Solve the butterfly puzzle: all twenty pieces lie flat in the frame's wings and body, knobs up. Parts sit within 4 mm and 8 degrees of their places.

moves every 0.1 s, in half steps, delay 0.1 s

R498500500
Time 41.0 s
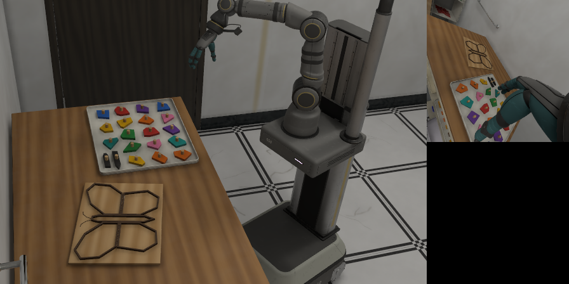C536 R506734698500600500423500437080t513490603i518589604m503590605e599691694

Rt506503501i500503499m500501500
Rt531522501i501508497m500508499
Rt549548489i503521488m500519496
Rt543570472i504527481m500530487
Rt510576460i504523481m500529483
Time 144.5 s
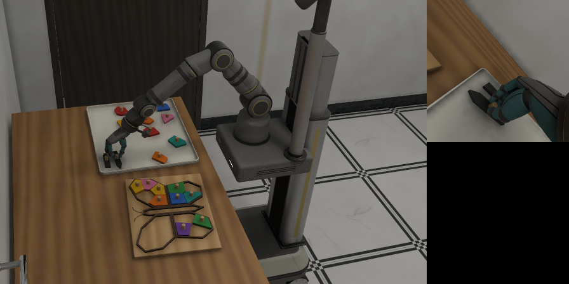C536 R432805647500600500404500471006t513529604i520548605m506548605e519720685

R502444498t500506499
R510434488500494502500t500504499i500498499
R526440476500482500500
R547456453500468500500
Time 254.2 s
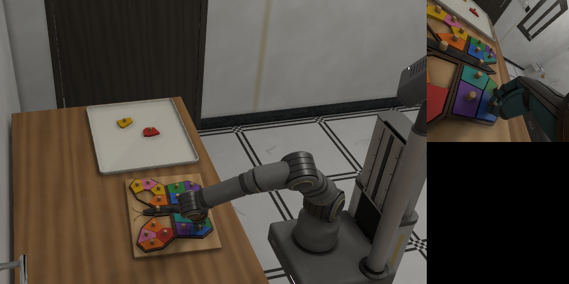C536 R508804559500600501541499591005t513530605i520548605m505548606e569721530

hold
Rt500506498i500498499m500496498
R500500500t500502500i500499500m500499500
R500498500t500499500i500501500m500501500
Rt500499500i500502500m500502500
Rt500498500i500502500m500502500
R500496502t500498500i500502500m500503500
R500490502t500494500i500505500m500506500
R500478502t500491499i500509500m500509499
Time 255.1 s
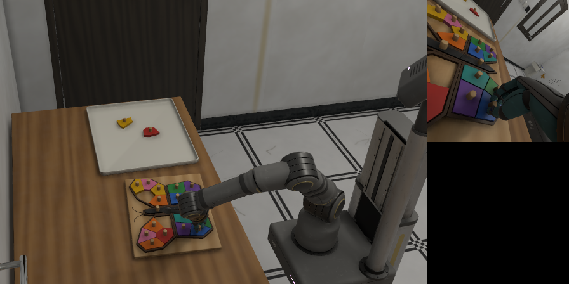C536 R508803559500600501541499591011t513528605i520551605m505551606e569721530

R500462500t500493499i500507500
R500448500m500504500
R500448502
R498458502
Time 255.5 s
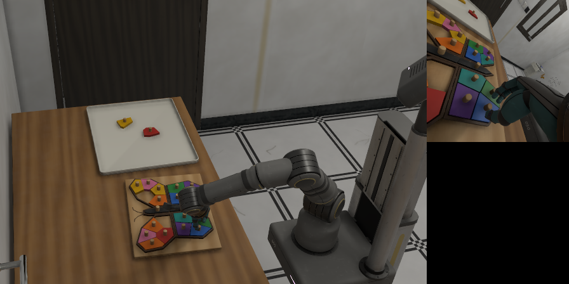C536 R508799559500600501541499591025t513520604i520559605m505559605e571719531

R498476502
hold
hold
hold
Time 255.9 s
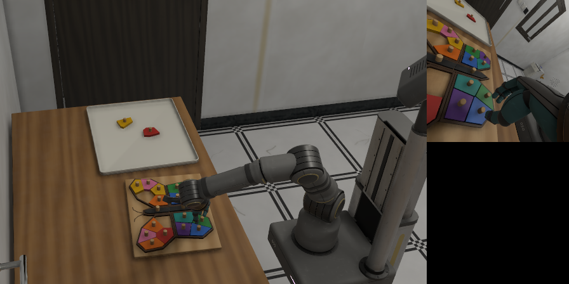C536 R508793559500600501541499591026t513520604i520559605m505559605e572717533

hold
B500495500
B500486500
B500474500
B500463500
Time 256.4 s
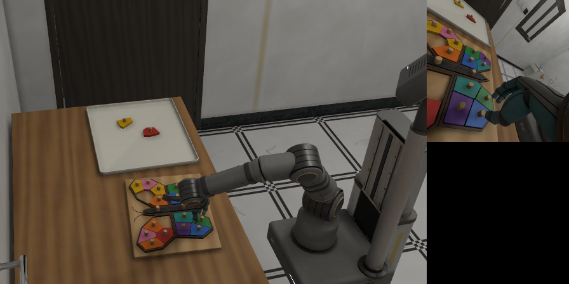C536 R507793562500600502541499591026t513520604i520559605m505559605e572718535

B500453500
B500444500
B500437500
B500432500
